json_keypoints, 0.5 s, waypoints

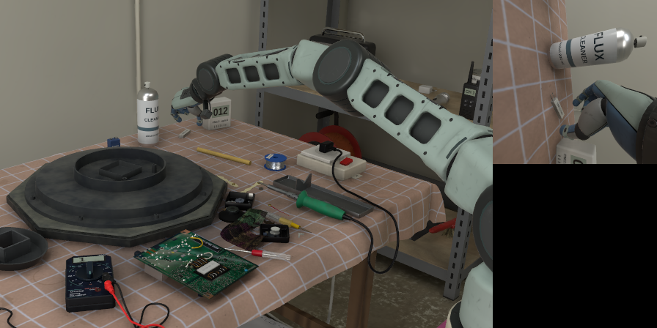R 1230 -359 46, 29 -52 -81, 90 44 3, 26, tips 12 13 104, 13 66 105, 5 37 63, -8 34 56, -18 33 50. Camera 21 763 577, 62 -69 -37, -73 -68 4
{"arm": {"points": [1196.0, -296.6, 142.4, 1209.6, -368.7, 44.7, 1250.8, -348.4, 46.3], "thumb": [12.3, 12.9, 104.4], "index": [12.6, 66.0, 105.1], "middle": [4.8, 36.8, 62.5], "ring": [-8.3, 33.8, 55.5], "little": [-17.5, 33.2, 50.1]}}

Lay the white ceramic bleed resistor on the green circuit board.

{"arm": {"points": [1202.6, -293.1, 132.0, 1226.8, -360.0, 34.7, 1246.8, -350.1, 35.5], "thumb": [14.4, 33.4, 100.5], "index": [14.7, 45.8, 101.1], "middle": [4.9, 36.7, 60.5], "ring": [-8.3, 33.8, 53.5], "little": [-17.5, 33.2, 48.1]}}
